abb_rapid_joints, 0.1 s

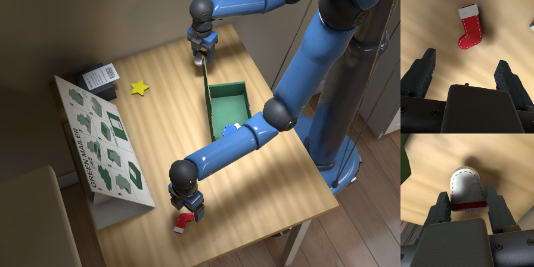R joints -16 -8 110 0 -103 -35, 374 -134 97, 0 0 -100, 78 -63 0, 50. L joints 28 16 80 0 -96 13, 484 429 86, 0 0 -100, 65 -76 0, 84. Torso joints 766. Base. Camera 466 995 1468, -3 -51 -86, -99 11 -3
T_ROB_R: MoveAbsJ [-15.6,-7.7,110.5,0.0,-103.1,-35.4], vmax, fine, tool0;
T_ROB_R: g_MoveTo 50.4;
T_ROB_L: MoveAbsJ [27.9,16.2,80.0,0.2,-96.1,12.8], vmax, fine, tool0;
T_ROB_L: g_MoveTo 84.4;
Set_torso [766.2];
Set_base [0.0,0.0,0.0];

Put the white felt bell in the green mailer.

T_ROB_R: MoveAbsJ [-22.9,-13.0,117.9,0.4,-105.8,-31.0], vmax, fine, tool0;
T_ROB_R: g_MoveTo 40.4;
T_ROB_L: MoveAbsJ [27.9,16.2,79.9,0.2,-96.0,12.8], vmax, fine, tool0;
